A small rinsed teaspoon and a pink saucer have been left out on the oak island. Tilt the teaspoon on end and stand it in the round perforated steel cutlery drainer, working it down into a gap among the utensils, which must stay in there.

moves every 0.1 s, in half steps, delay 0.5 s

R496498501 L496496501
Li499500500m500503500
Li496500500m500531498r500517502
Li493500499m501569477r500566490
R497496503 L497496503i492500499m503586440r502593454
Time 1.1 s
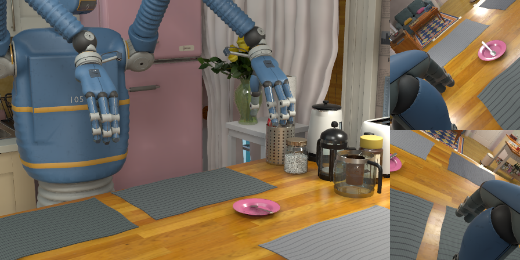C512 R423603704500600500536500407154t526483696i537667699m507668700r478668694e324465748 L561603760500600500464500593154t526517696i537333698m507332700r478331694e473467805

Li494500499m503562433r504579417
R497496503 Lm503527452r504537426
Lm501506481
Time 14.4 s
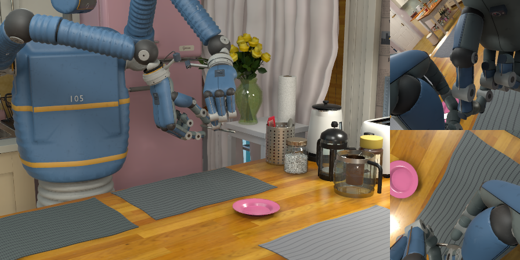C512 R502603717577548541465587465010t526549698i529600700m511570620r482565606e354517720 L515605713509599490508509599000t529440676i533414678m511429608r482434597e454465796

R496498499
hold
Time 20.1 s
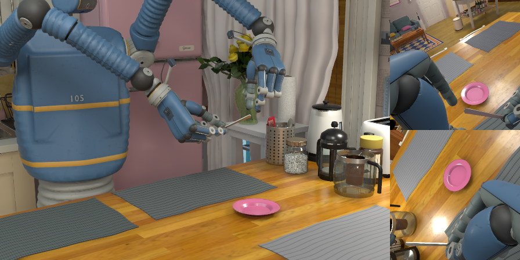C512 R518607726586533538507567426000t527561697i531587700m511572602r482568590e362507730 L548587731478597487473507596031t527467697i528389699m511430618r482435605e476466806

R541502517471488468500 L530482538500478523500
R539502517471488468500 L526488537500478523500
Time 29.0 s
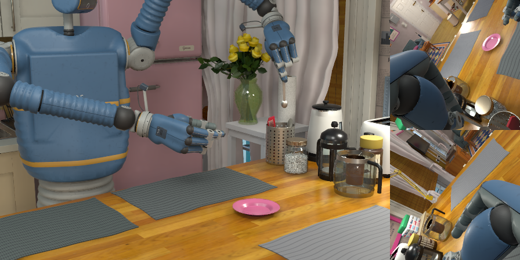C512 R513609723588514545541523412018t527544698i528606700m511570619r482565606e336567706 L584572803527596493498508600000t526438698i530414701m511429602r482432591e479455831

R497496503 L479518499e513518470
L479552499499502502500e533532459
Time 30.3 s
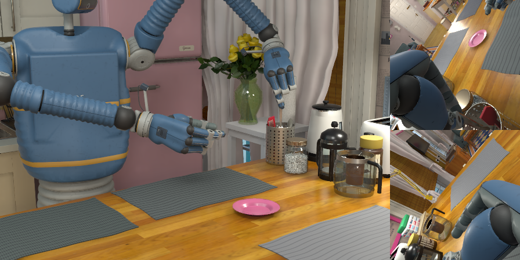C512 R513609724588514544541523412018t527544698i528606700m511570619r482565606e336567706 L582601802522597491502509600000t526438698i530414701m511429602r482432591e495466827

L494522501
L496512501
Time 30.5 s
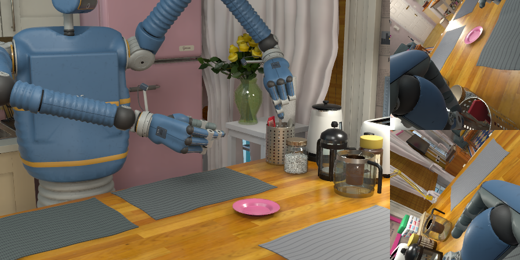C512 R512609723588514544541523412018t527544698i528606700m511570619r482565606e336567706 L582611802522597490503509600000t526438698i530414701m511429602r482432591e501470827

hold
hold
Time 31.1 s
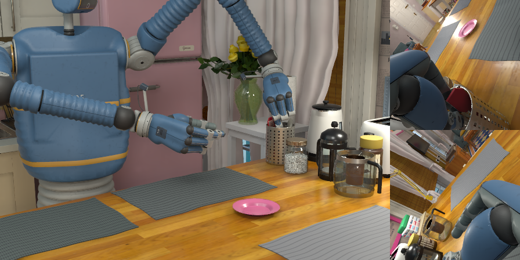C512 R512609723588514544541523412018t527544698i528606700m511570619r482565606e336567706 L582624802523597490502509600000t526438698i530414701m511429602r482432591e509476829

Lt500502500i500499500
Lt500503500i500497500
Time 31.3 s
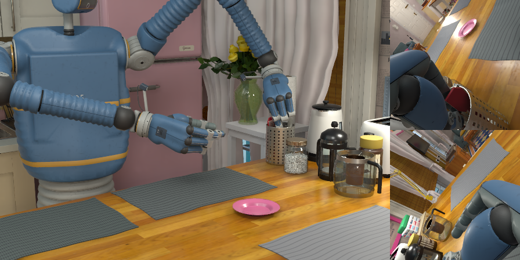C512 R512609723588514545541523412018t527544698i528606700m511570619r482565606e336567706 L582624802523597490502509600000t526438698i530414701m511429602r482432591e509476829

Lt500503500i500496500
Lt500506500i499492500m500500503r500501504
Lt500504500i499494500m500504507r500502508
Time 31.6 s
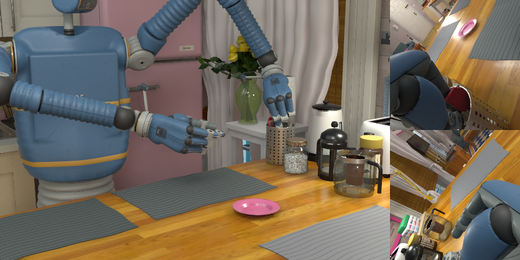C512 R512609723588514545541523412018t527544698i528606700m511570619r482565606e336567706 L582624802523597490502509600000t526438698i530413701m511429602r482432591e509476829

Lm500502511r500504510
Lm500500506r500502510
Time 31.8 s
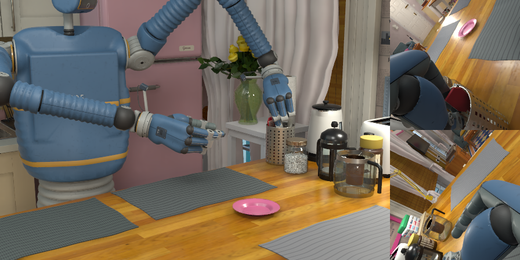C512 R512609723588514545541523412018t527544698i528606700m511570619r482565606e336567706 L582624802523597490502509600000t526440698i530412701m511429602r482432591e509476829

Lm500500504r500501507
Lm500500504r500500505
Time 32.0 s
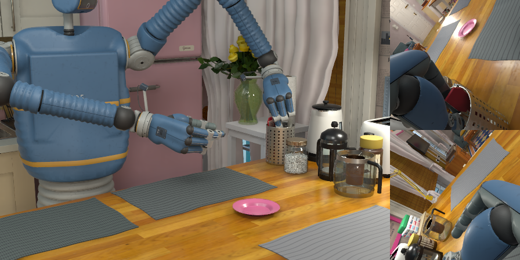C512 R512609723588514545541523412018t527544698i528606700m511570619r482565606e336567706 L582624802523597490502509600000t526441698i530410701m511429602r482432591e509476829

Lm500500504
L497492503m500500504
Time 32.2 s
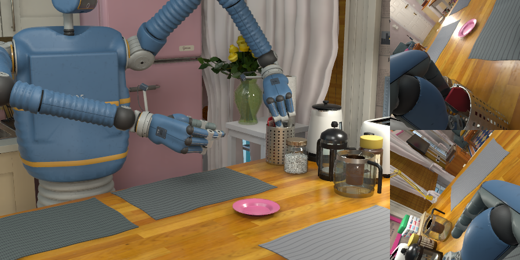C512 R512609723588514545541523412018t527544698i528606700m511570619r482565606e336567706 L582624802523597490502509600001t526445698i529406701m511431607r482434596e509476829

L497488503m500500504
L496472501m500500504
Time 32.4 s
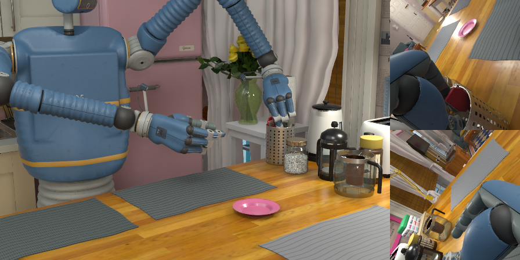C512 R512609723588514545541523412018t527544698i528606700m511570619r482565606e336567706 L582624802523597490502509600001t526445698i529405701m511430611r482436603e509476829

L496450501m500499503
L496418501
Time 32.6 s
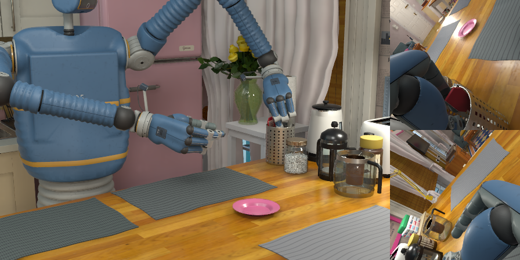C512 R512609723588514545541523412018t527544698i528606700m511570619r482565606e336567706 L582624802523597490502509600001t526445698i529405701m511431614r482436605e509476829

L496388501
L496366501
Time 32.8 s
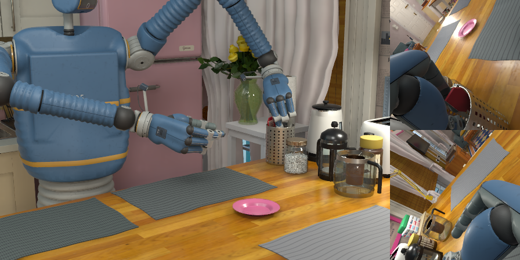C512 R512609723588514545541523412018t527544698i528606700m511570619r482565606e336567706 L582624802523597490502509600001t526445698i529405701m511431616r482436606e509476829

L498358500e436456491
L498356500
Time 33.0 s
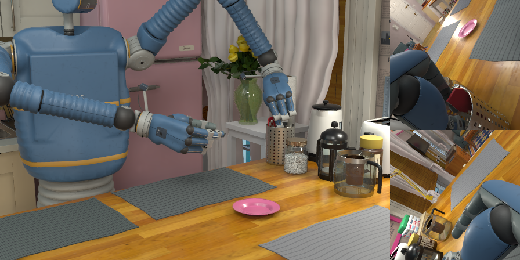C512 R513609723588514545541523412018t527544698i528606700m511570619r482565606e336567706 L582623802523597490502509600001t526445698i529405701m511431619r482436606e509476829

L498356500
L499370502
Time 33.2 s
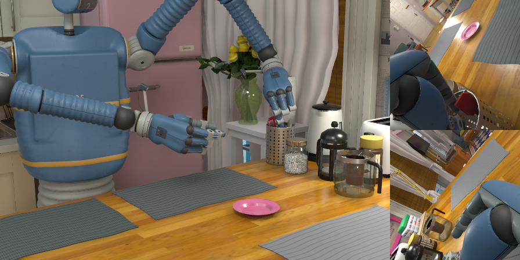C512 R513609723588514545541523412018t527544698i528606700m511570619r482565606e335567706 L582616802523597490502510599001t526445698i529405701m511430620r482436606e505473828

L498398500
L499434502
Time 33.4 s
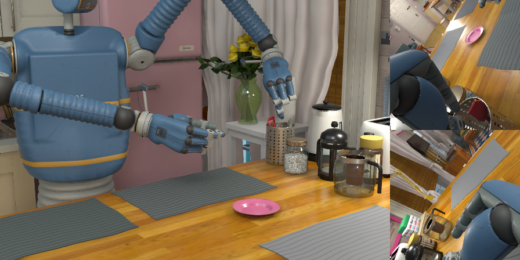C512 R512609723588514545541523412018t527544698i528606700m511570619r482565606e335567706 L582605802523597490503510599001t526445698i529405701m511430620r482436606e499468828

L499466502
hold
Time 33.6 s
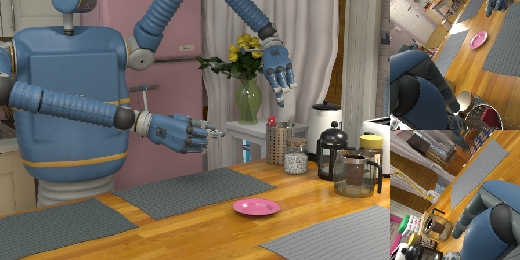C512 R512609723588514545541523412018t527544698i528606700m511570619r482565606e335567706 L582593802523597490502510599001t526445698i529405701m511430620r482436606e493464828

hold
hold
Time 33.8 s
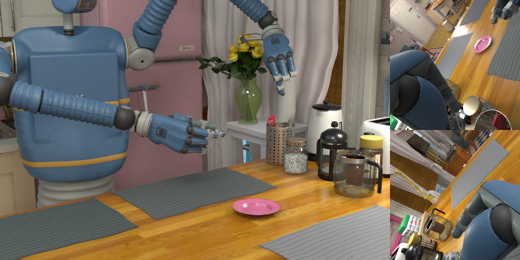C512 R512609723588514545541523412018t527544698i528606700m511570619r482565606e336567706 L582583802523597490502509600001t526445698i529405701m511430620r482436606e487460827

hold
hold
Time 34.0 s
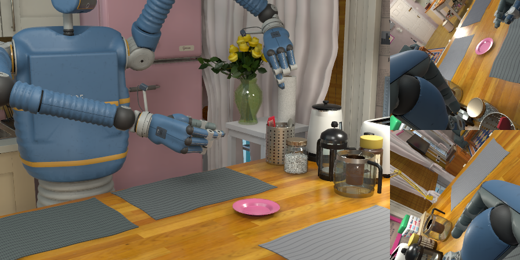C512 R512609723588514545541523412018t527544698i528606700m511570619r482565606e336567706 L582578802523597490502509600001t526445698i529405701m511430620r482436606e484459827

hold
hold
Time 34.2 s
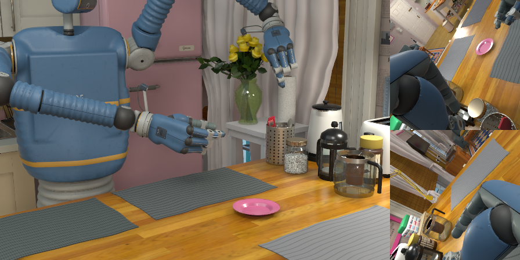C512 R513609723588514545541523412018t527544698i528606700m511570619r482565606e336567706 L582577802523597490502509600001t526445698i529405701m511430620r482436606e483459827

hold
hold
hold
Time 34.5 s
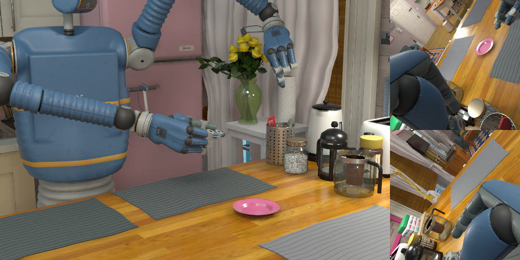C512 R512609723588514545541523412018t527544698i528606700m511570619r482565606e336567706 L582577802523597490502509600001t526445698i529405701m511430620r482436606e483459827

hold
hold
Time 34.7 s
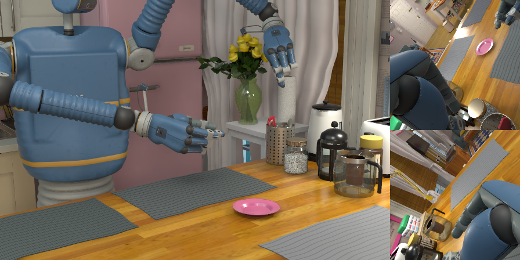C512 R512609723588514545541523412018t527544698i528606700m511570619r482565606e336567706 L582577802523597490502509600001t526445698i529405701m511430620r482436606e483458827

hold
hold
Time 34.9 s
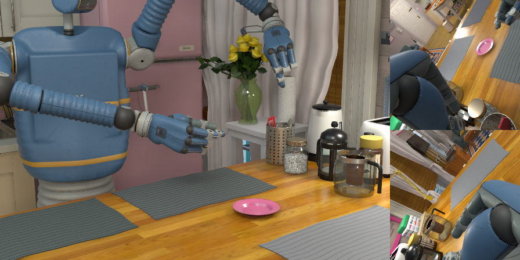C512 R512609723588514545541523412018t527544698i528606700m511570619r482565606e336567706 L582577802523597490502509600001t526445698i529405701m511430620r482436606e483459827

hold
hold
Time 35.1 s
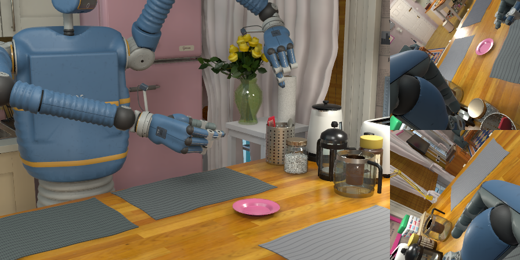C512 R512609723588514545541523412018t527544698i528606700m511570619r482565606e336567706 L582577802523597490502509600001t526445698i529405701m511430620r482436606e483459827

hold
hold
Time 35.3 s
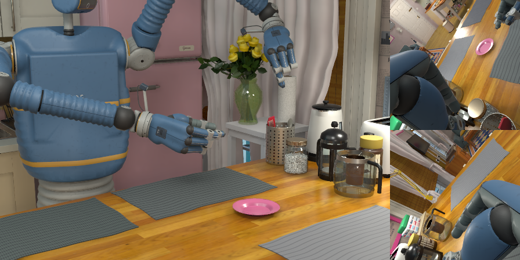C512 R512609723588514545541523412018t527544698i528606700m511570619r482565606e336567706 L582577802523597490502509600001t526445698i529405701m511430620r482436606e483459827

done
